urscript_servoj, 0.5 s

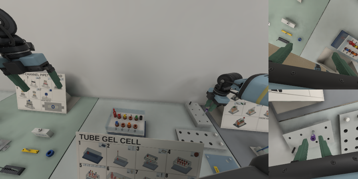R joints 113 74 -105 80 -87 81 -68, 465 -560 961, 0 0 -100, -96 28 0, 30. L joints 129 47 -87 87 -76 108 -137, 504 298 1201, 0 0 -100, 0 -100 0, 110. Torso joints 472. Base. Camera 155 -14 1406, 79 -13 -60, -17 -99 0
servoj([1.9803, 1.2866, -1.8323, 1.4011, -1.5130, 1.4112, -1.1827]) # right
rq_move(186) # right
servoj([2.2497, 0.8121, -1.5243, 1.5109, -1.3268, 1.8929, -2.3962]) # left
rq_move(0) # left
set_torso([0.472])
set_base([0.000, 0.000, 0.0000])

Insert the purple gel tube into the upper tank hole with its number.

servoj([1.9368, 1.2779, -1.8396, 1.3899, -1.5139, 1.3626, -1.1853]) # right
set_base([0.000, 0.000, 0.0001])
